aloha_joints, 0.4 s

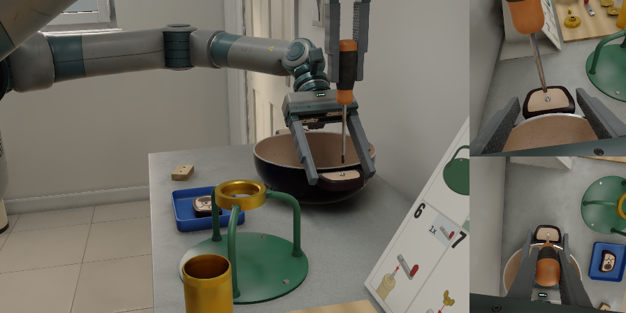R joints 126 6 -121 62 133 -87 137, 692 -39 256, 0 0 -100, -100 4 0, 29. L joints 90 29 -93 83 -53 49 -51, 692 -35 86, 0 -77 -64, -100 0 0, 92. Torso joints 619. Base. Camera 378 -755 383, 17 93 -32, 98 -19 -4
[1.571, 0.498, -1.622, 1.441, -0.934, 0.856, -0.881, 0.72, 2.195, 0.109, -2.110, 1.080, 2.316, -1.524, 2.389, 0.22, 0.619, 0.000, 0.000, 0.000]

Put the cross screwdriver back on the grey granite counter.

[1.591, 0.514, -1.613, 1.449, -0.924, 0.878, -0.874, 0.72, 2.191, 0.133, -2.075, 1.114, 2.310, -1.499, 2.322, 0.00, 0.619, 0.000, 0.000, 0.000]
